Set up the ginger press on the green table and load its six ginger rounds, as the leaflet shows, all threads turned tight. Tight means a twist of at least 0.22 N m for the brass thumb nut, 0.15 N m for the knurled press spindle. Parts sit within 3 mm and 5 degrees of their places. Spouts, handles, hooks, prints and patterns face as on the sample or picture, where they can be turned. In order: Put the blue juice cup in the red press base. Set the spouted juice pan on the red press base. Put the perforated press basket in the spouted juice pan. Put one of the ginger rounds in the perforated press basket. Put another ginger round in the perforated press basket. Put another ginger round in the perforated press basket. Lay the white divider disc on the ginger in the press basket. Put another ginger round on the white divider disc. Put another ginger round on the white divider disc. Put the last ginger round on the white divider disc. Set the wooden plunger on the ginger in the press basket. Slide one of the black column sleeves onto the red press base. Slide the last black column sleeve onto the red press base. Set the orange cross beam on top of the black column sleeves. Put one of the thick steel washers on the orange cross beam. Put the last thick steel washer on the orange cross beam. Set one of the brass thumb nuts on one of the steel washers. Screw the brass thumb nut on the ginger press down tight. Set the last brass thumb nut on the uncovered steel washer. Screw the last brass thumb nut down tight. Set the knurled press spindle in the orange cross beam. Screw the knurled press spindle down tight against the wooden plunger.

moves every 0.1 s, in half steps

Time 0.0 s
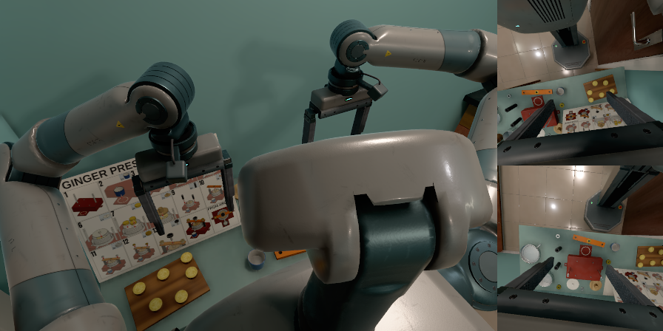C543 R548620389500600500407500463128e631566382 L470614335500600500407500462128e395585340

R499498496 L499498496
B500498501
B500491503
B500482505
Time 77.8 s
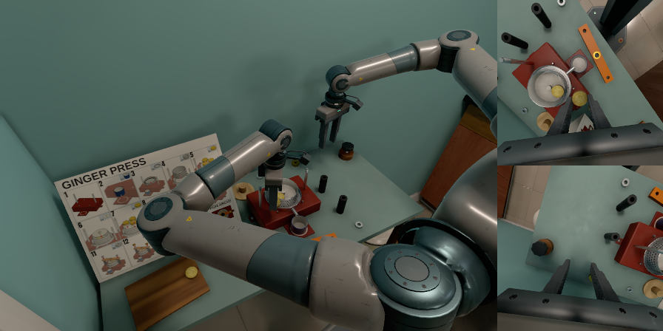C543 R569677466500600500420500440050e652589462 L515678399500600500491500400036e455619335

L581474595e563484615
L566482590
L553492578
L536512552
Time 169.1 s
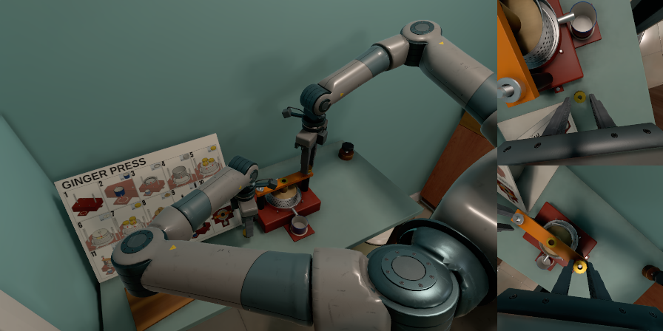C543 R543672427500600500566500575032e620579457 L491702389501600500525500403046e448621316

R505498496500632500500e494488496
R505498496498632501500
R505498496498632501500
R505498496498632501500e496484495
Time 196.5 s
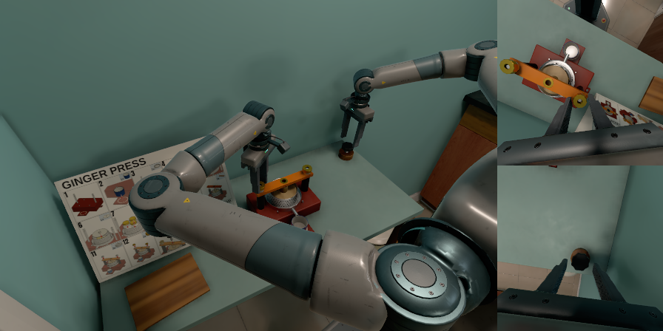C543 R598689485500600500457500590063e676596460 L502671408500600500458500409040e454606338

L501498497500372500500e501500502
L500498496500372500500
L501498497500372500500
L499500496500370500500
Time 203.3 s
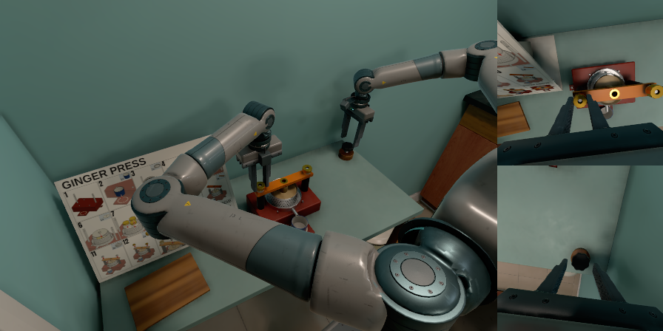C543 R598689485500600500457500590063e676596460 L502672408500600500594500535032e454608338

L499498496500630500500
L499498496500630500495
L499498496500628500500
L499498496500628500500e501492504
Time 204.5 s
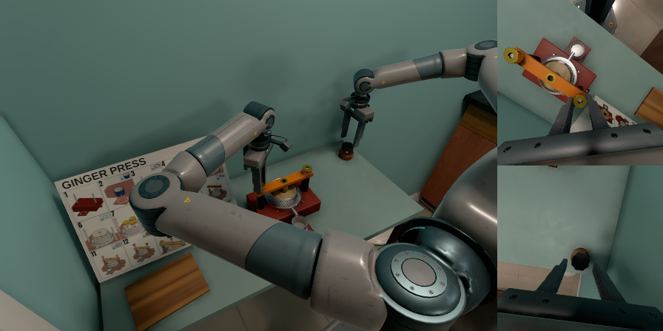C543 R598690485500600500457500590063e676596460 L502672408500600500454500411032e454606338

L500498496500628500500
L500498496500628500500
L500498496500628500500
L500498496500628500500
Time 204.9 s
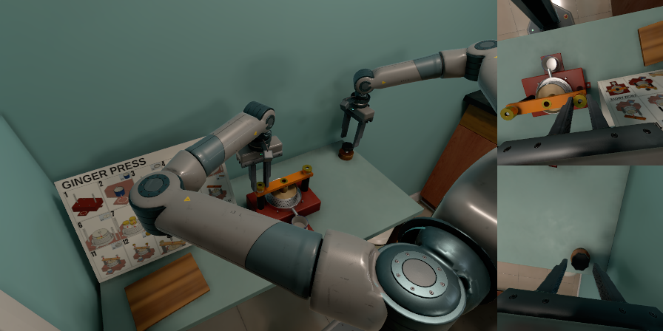C543 R598690485500600500457500590063e676596460 L502672408500600500404500471032e454605338

L500498496500622500500e501492504
L500498496500584500500
L500498496500542500500
hold
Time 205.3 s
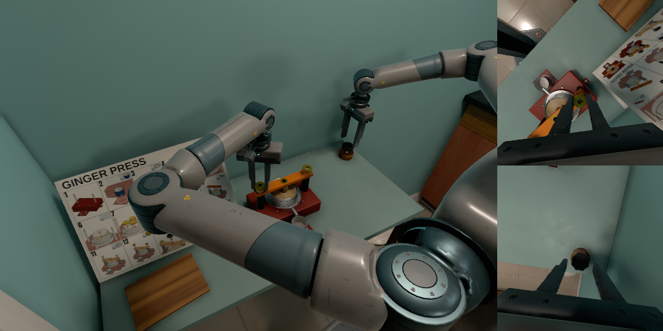C543 R598690485500600500457500590063e676596460 L502672408500600500402500518032e454604338

hold
hold
L500498496500454500510
L500498496500410500508
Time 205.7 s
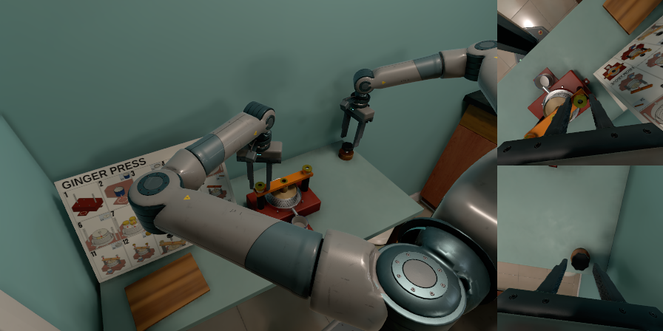C543 R598689485500600500457500590063e676596460 L502672408500600500400500504041e454604338

L499498496500380500500
L499500498500374500500
L499500498500372500500
L501498497500372500500
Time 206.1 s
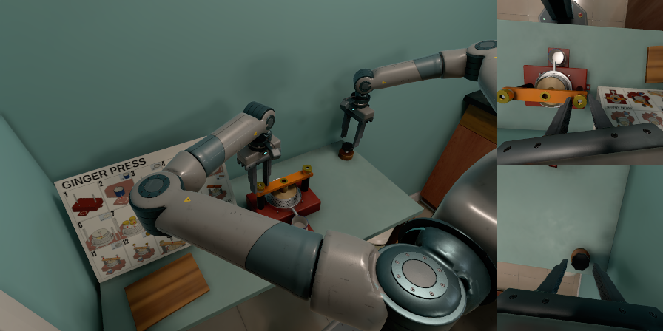C543 R598689485500600500457500590063e676596460 L502672408500600500426500432040e454606338

L501498497500372500500e501502502
L501498497502372499500
L499498496502370499500
L499498496500370500500
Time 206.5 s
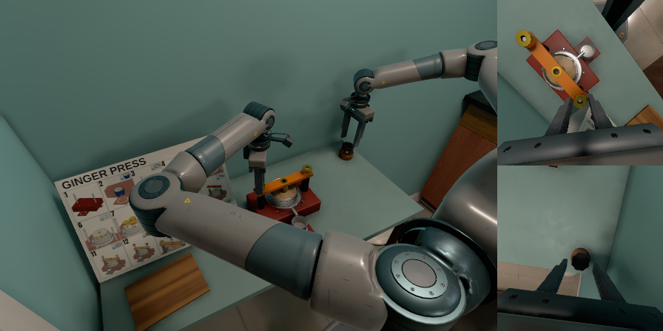C543 R598689485500600500457500590063e676596460 L502672408500600500498500400040e454606338

L499498496500372500500
L501498497500372500500
L501498497500372500500e500504500
L501498497500372500500
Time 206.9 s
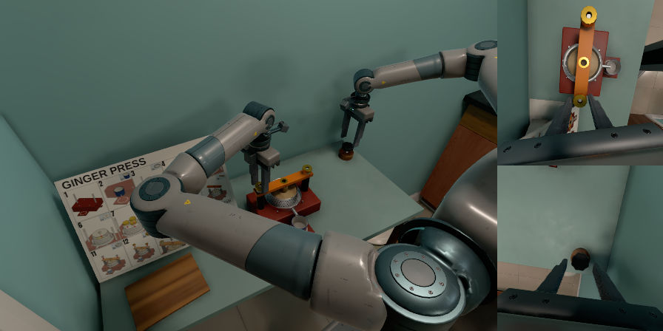C543 R598689485500600500457500590063e676596460 L502672408500600500570500429040e454607338

L501498497500372500500
L501498497500372500500
L499498498500372500500
L499498496500372500500e500502500
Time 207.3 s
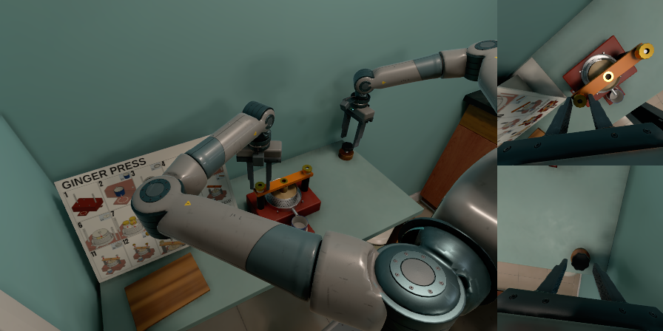C543 R598689485500600500457500590063e676596460 L502672408500600499600500501040e455608338

L499500496500372500500
L500498496501372502500
L501498497501372502500
L501498497500386500500
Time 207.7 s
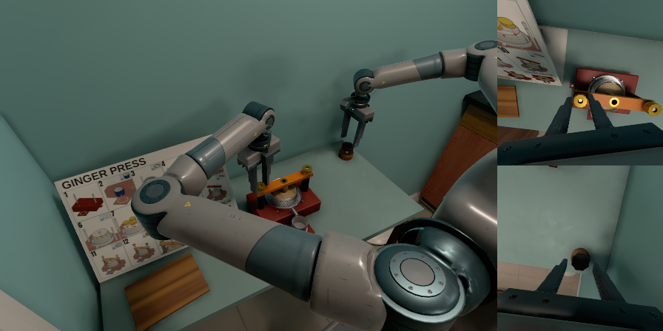C543 R598689485500600500457500590063e676596460 L502672408500600500569500572040e454609338

L499498498500460500500
L499498498500544500489
L501500497500604500500
L500500496500624500500
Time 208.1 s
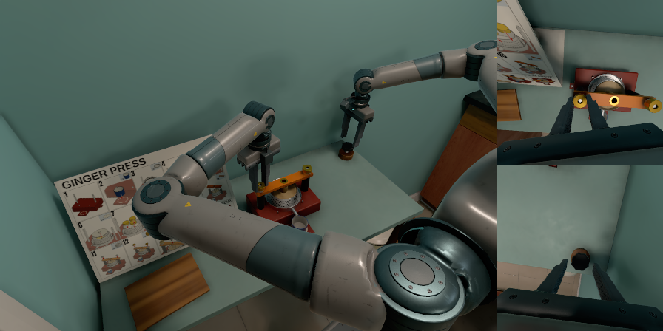C543 R598689485500600500457500590063e676596460 L502672408500600500585500553031e455609338

L500500496502628499500e501492502
L500500496502630499500
L499500496500630500500
L499500496500630500500
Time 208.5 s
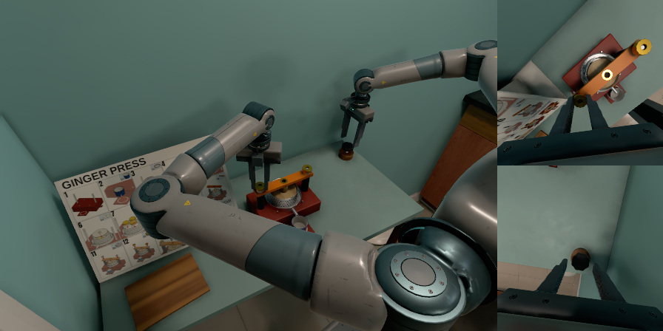C543 R598689485500600500457500590063e676596460 L502672408500600500597500475030e454608338

L499500498500628500500
L501500497500628500500
L501500497500628500500
L500500496500628500500
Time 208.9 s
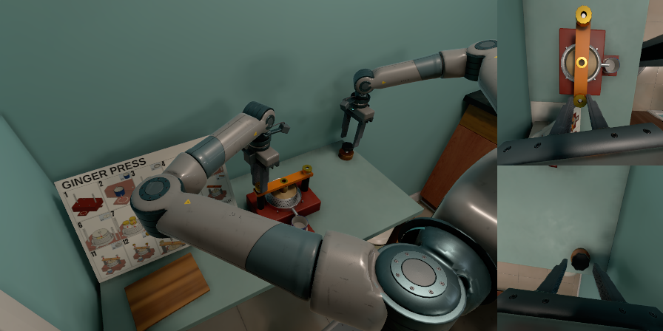C543 R598689485500600500457500590063e676596460 L502672408500600500550500413030e454607338

L500500496500628500500e501494504
L500500496500628500500
L500500496500630500500
L500500496500630500500
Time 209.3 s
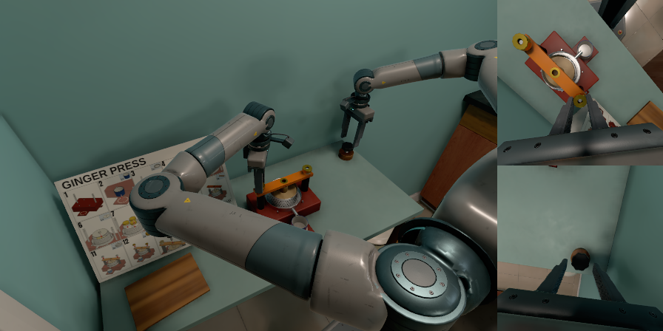C543 R598689485500600500457500590063e676596460 L502672408500600500472500404030e454606338

L500500496500628500500
L500500496500628500500
L500500496500628500500e501490504
L500500496500630500500
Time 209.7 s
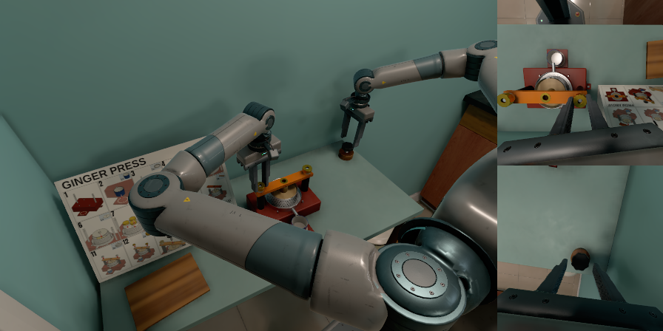C543 R598689485500600500457500590063e676596460 L502672408500600500412500453030e454605337

L500500496500628500500
L500500496500622500500
L500500496498584501500
L500498496498542501500
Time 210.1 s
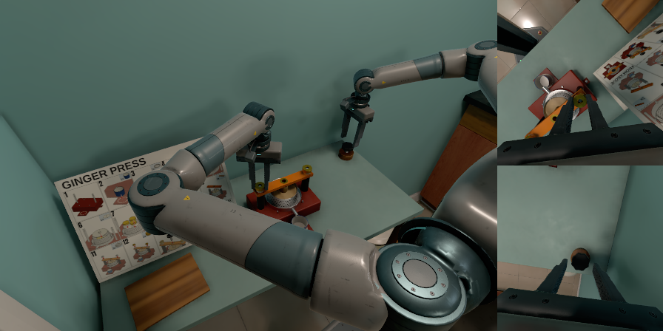C543 R598689485500600500457500590063e676596460 L502672408500600500401500517030e454604338

hold
hold
hold
L500498496500454500509
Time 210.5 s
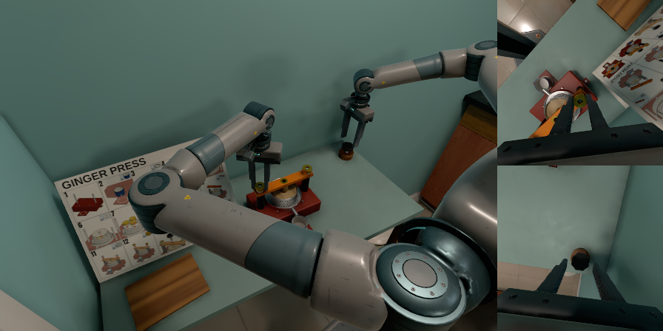C543 R598690485500600500457500590063e676596460 L502672408500600500402500518033e454604338

L500498496500410500500
L499498496500380500500
L499500498500372500500
L499500498500372500500
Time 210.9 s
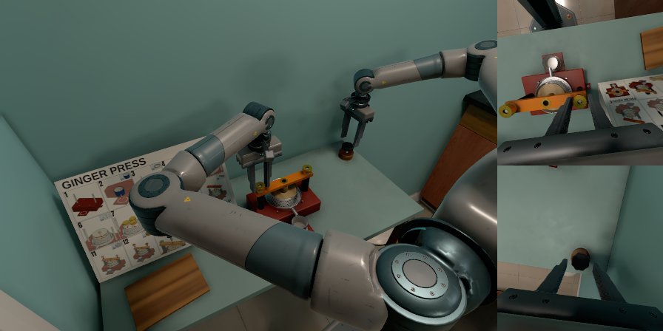C543 R598689485500600500457500590063e676596460 L502672408500600499414500448039e454605338

L499498498500372500500e500504500
L499496498500372500500
L501496497500372500500
L501498497500372500500
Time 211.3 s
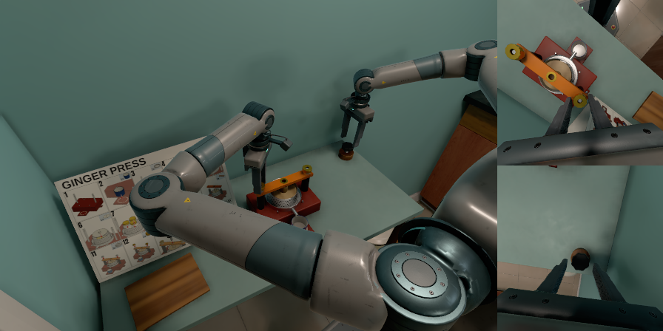C543 R598689485500600500457500590063e676596460 L502672408500600500477500403039e454606338

L500500496500372500500
L499500496500370500500e500502500
L499498496500370500500
L501498497500372500500
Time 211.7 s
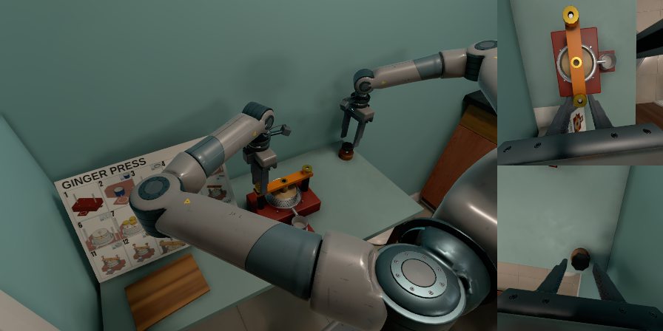C543 R598690485500600500457500590063e676596460 L502672408501600500555499416039e454607338

L501498497500372500500
L501498497500372500500
L501498497500372500500
L501498497500372500500
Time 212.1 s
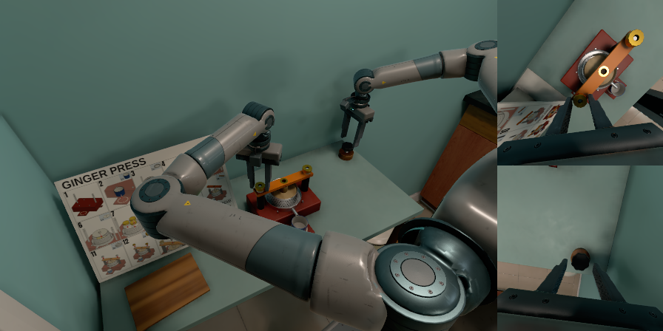C543 R598689485500600500457500590063e676596460 L502672408501600500598499481039e454608338

L500500496501372502500
L499498496501372502500e501500502
L499498496500372500500
L499498498500370500500
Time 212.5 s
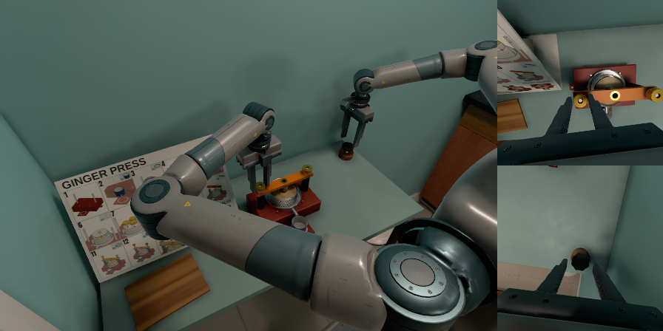C543 R598689485500600500457500590063e676596460 L502672408500600500582500557039e454608337

L501498497500386500500
L501498497500460500500
L501498497500546500490
L499500498500604500500
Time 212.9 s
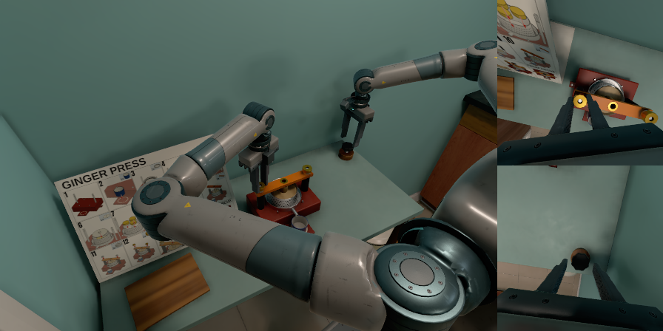C543 R598689485500600500457500590063e676596460 L502672408500600500573500568032e454609338

L499500496500624500500
L499500496500628500495
L499500496500628500500
L499500496500628500500e501492504
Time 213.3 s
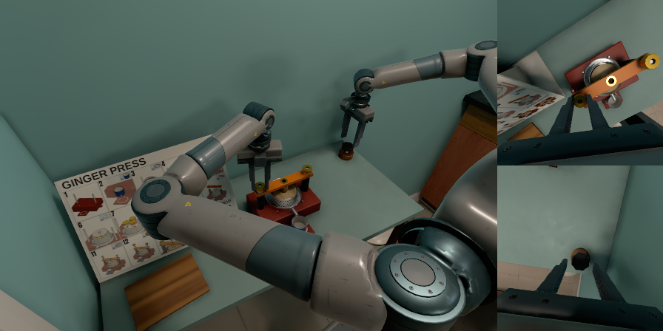C543 R598689485500600500457500590063e676596460 L502672408500600500600500496032e454609338

L499500496500628500500
L499500496500628500500
L500500496500630500500
L500500496500630500500
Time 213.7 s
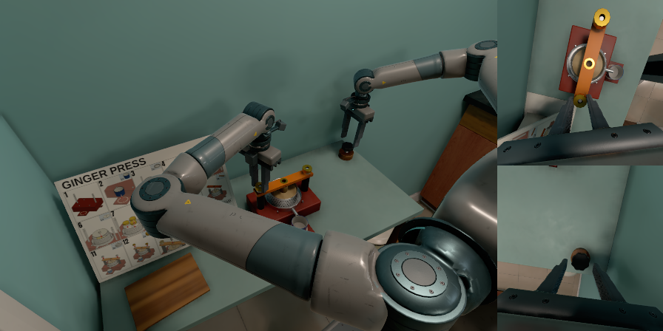C543 R598690485500600500457500590063e676596460 L502672408500600500566500425032e454607338

L500500496500628500500
L500500496500628500500
L500500496500628500500e501494504
L500500496500628500500
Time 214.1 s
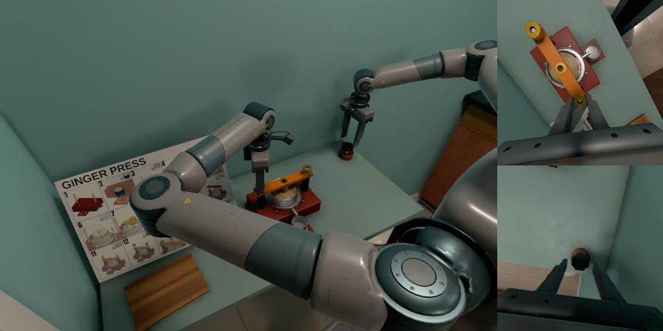C543 R598690485500600500457500590063e676596460 L502672408500600500492500400032e454607338

L500500496500628500500
L500500496500630500500
L499498496500630500500
L499498496500628500500
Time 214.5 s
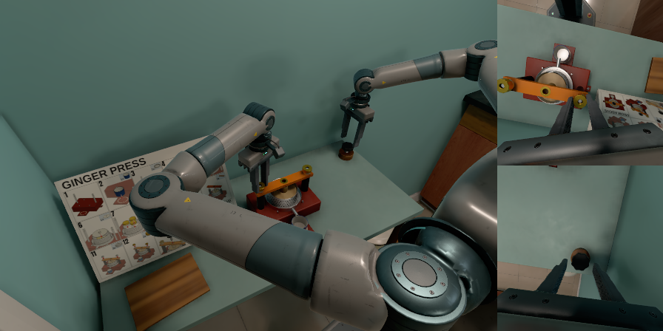C543 R598689485500600500457500590063e676596460 L502672408500600500423500436032e454606338

L499498496500492500500
L500498496500446500500
hold
hold
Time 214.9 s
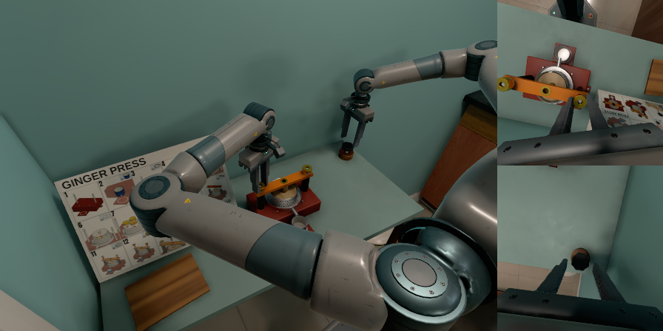C543 R598689485500600500457500590063e676596460 L503672408500600500432500427030e454606338

hold
L499498498500508500492
L499498498500514500500
L499498498500514500500
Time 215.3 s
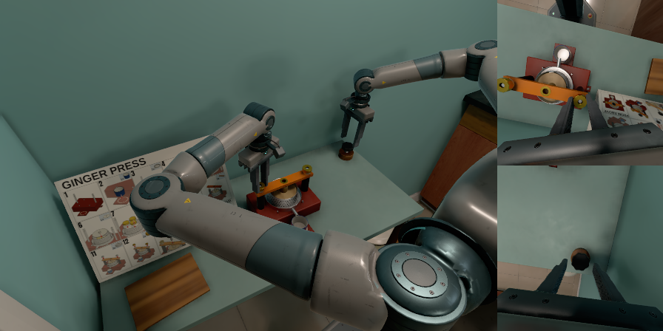C543 R598689485500600500457500590063e676596460 L503672408500600500430500429030e454606338

hold
L499498496500506500504
hold
hold
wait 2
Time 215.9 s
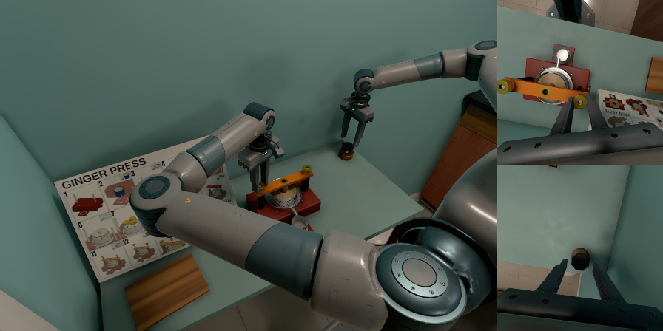C543 R598690485500600500457500590063e676596460 L503672408500600500429500430030e454606338

L499498498503504501511
hold
L501496497
L500490496500502500500
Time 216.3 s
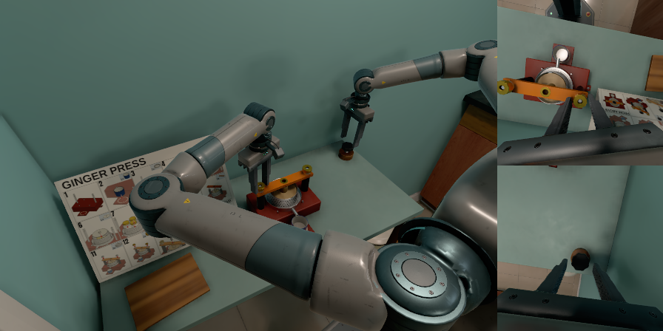C543 R598689485500600500457500590063e676596460 L502672408500600501428500431041e454606338

L500480496
L500472496
L501478497
hold
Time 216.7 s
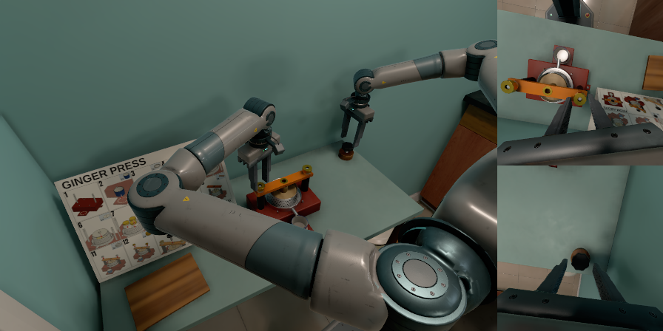C543 R598689485500600500457500590063e676596460 L502668408500600500427500431041e454604338

hold
hold
R499518498 L499498498500502500500
R499538498 L499498496500504500500
R499548498
